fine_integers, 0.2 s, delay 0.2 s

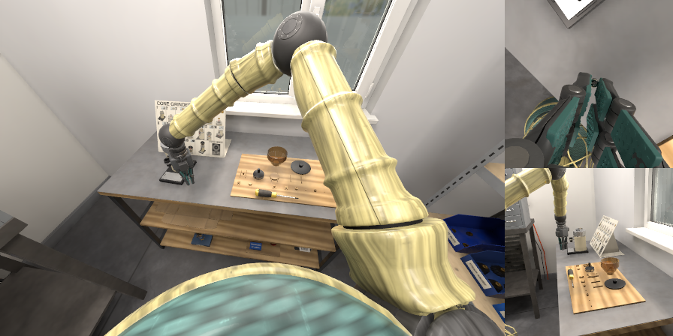R 700 126 92, 0 0 -100, 20 -98 0, 8. Camera 129 -21 666, 69 -18 -70, -26 -97 0
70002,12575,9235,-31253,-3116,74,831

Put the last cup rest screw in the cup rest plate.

72568,18516,7935,-31187,-3751,13,746
